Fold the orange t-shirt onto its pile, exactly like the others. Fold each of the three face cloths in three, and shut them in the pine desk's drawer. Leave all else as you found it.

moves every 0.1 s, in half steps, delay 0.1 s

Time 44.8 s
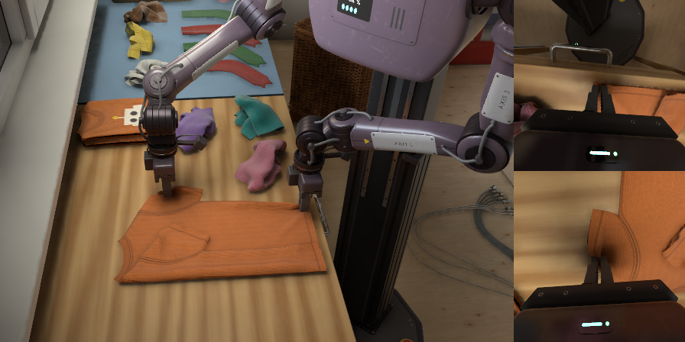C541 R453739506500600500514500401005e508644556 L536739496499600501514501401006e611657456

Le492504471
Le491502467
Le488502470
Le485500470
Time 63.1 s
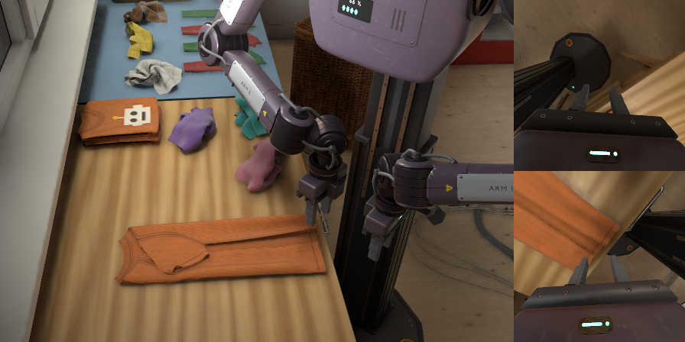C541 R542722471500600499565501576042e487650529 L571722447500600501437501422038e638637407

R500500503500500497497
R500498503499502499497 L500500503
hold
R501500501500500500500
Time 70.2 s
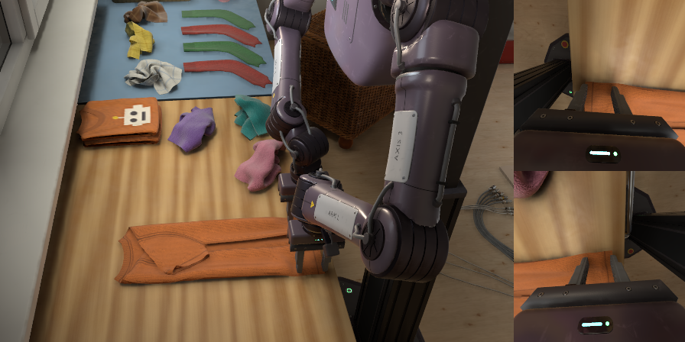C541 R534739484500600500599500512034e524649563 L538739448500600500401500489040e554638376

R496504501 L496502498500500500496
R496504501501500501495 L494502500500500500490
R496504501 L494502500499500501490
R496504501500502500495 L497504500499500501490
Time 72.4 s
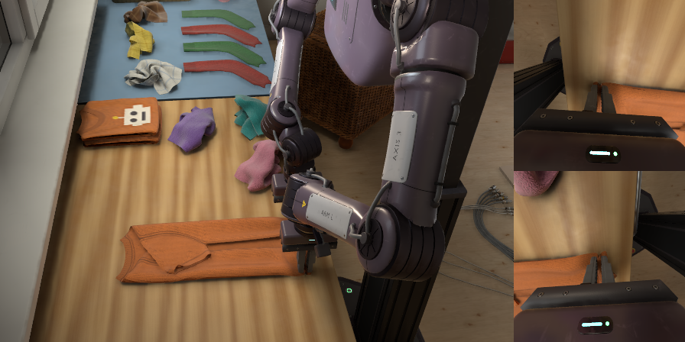C541 R530739484501600500599499512007e532651564 L534739448501600500401501489007e553639377

Re552504509
Re548504507
Re545502504
Re544500503
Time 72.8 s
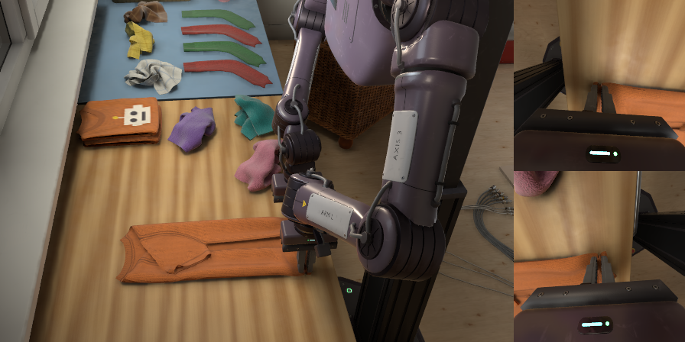C541 R530739484501600500599499512007e541651565 L534739448500600500401500489007e553639377

R499498501e532500502 L499498499
R496486501e517498503 L496486498500498503500
R491476503e507498504 L493476498
R490470501e507498504 L490468498
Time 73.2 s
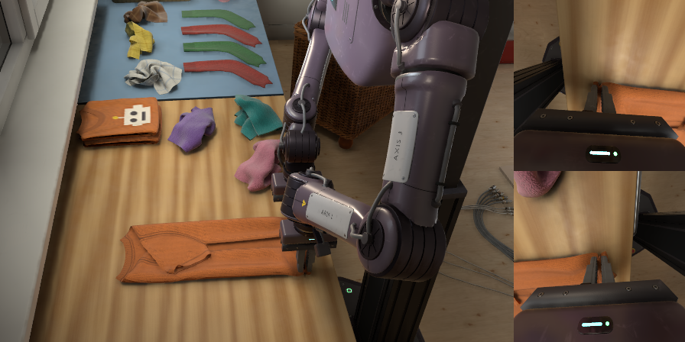C541 R530737484500600500599500512007e548651566 L534737448500600500401500488007e553638376

R487468501e513498502 L490466498
R486464500e517498498 L487466501
R483464497e519500494 L483464499
R477462496e523504489 L479462498
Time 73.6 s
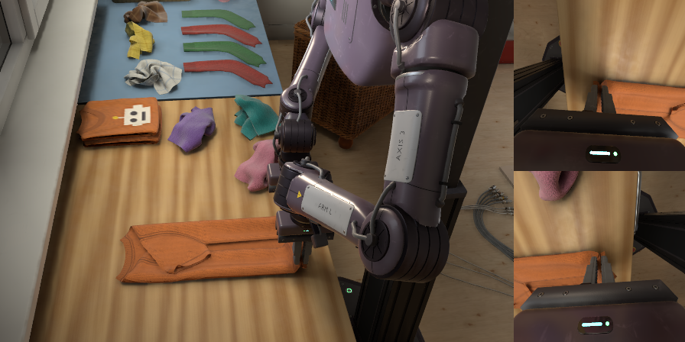C541 R527730484500600500599500512007e551651566 L531730447499600500401499488007e554637375

R475462496e525504485 L473462498
R470462498e525506480 L470462498
R466462496e525506474 L466462496499500499500
R463464496e524508467 L463464496
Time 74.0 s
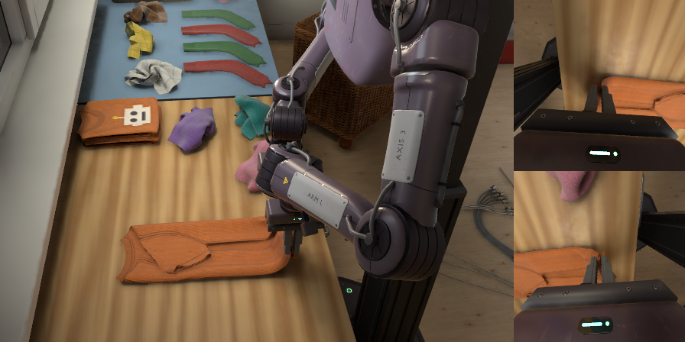C541 R520721483500600500599500512007e558652561 L524721446499600500401499488007e551638377

R458464496 L459464497e452494507
R453466497 L455466496e435478501
R449468496 L448468494e431470499
R446472495501500499500 L445472494500500497500e432466498
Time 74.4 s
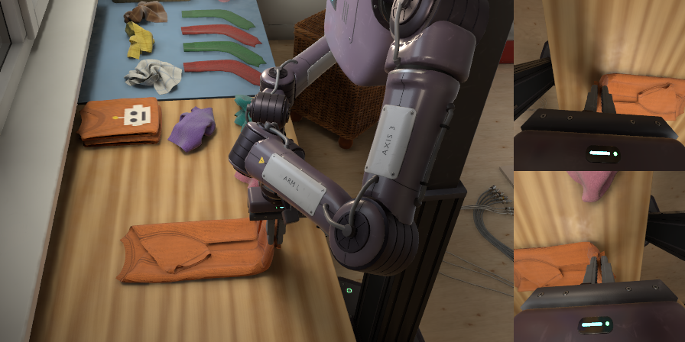C541 R511714482500600500599500512007e562654554 L515714446500600500401500488007e543636377

R444474495 L445476494e436462499
R441476492 L442478494e439458502
R439482494501500499500 L439482494500500497500e443458504
R437488494 L438486495e453470508
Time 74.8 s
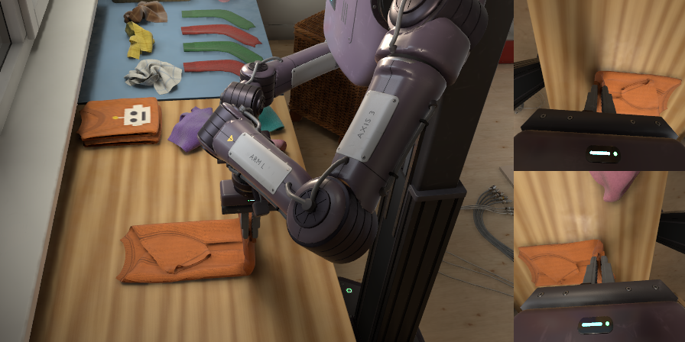C541 R498708480501600500599499512007e561656542 L503709444501600500401501488007e529628377

R437492494500500497500 L437490494500500497500
R437496494 L437496494500500497500
R437502494500500497500 L437502494500500497500
R438506495 L439506494500500497500
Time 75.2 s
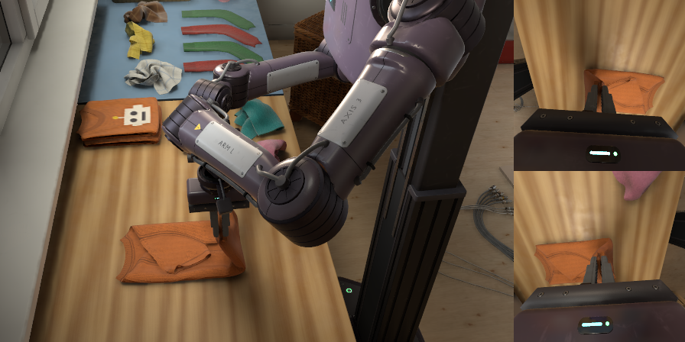C541 R484707478504600501599496512007e553657532 L488707442503600500401503488007e520623380

R441510495500500497500 L439510494500500497500
R444516495500500497500 L442514494502500496500
R445520494500500497500 L446518495502500496500
R448522494502500496500 L449522496500500497500
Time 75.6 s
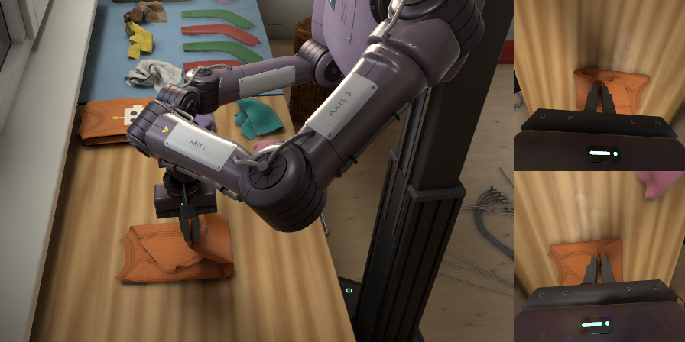C541 R470709477507600501599493512007e541657525 L475709441507600501401507488007e515622385

R452524496500500494500 L455526496500500494500
R456528497499500496500 L458528496500500494500
R462530497500502497500 L461528496502500496500
R466530499502500496500 L465530497502500496500
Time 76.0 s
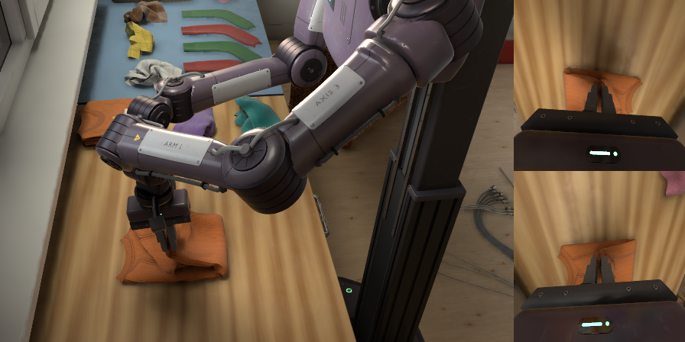C541 R459715475511599502599489512007e529654521 L463715439511599502401511488007e509622394

R469532499500500494500 L470534498500500494500
R473532498500500494500 L476534498500500494500
R477532499500500494500 L477532499500500494500
R482530498500500494500 L482530498500500494500
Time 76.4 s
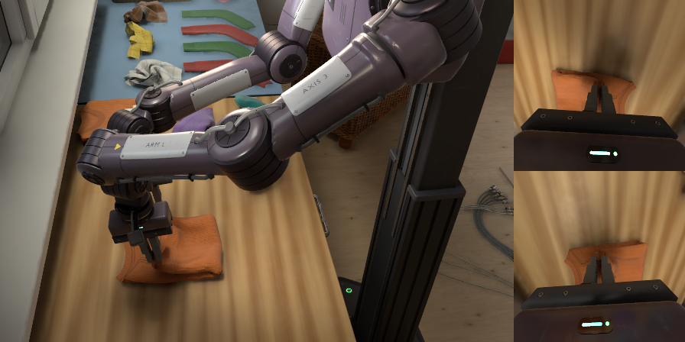C541 R451724475516599503598483511007e516649519 L455724438517599503402517488007e502622410

R486526500502500496500 L468518498500500503500
R493518501500500497500 L463506496e489490587
R497512500 L501512499500500497500e495494573
R499510499501500499500 L541528506500502489500e504506540
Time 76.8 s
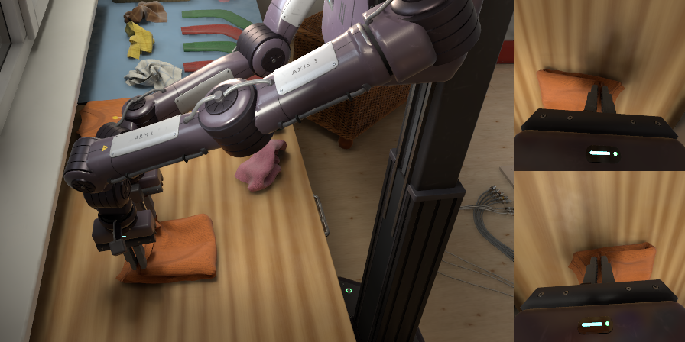C541 R448730475520598503597480511007e509645517 L446727438515599503402515488007e500621426

R497508500501500499500 L530522505500502492500e513520493
R497512500500500497500 L502510493499498496500e510516482
R497522500500500494500 L499516490499498496500e507510496
R497516500 L503514497500500497500
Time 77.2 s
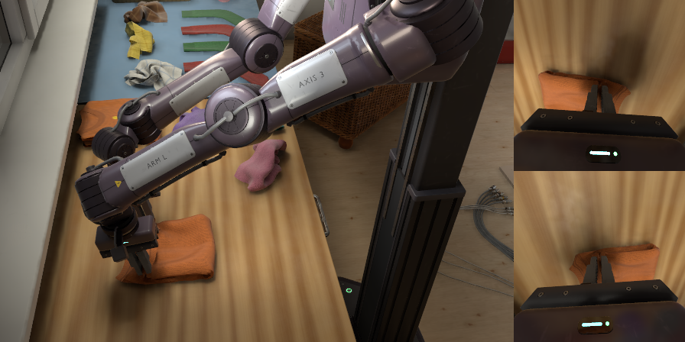C541 R447732474522598504597478511007e505642515 L451732438521598503403522489007e501624425

R500504503 L506506500500500497500
hold
hold
hold
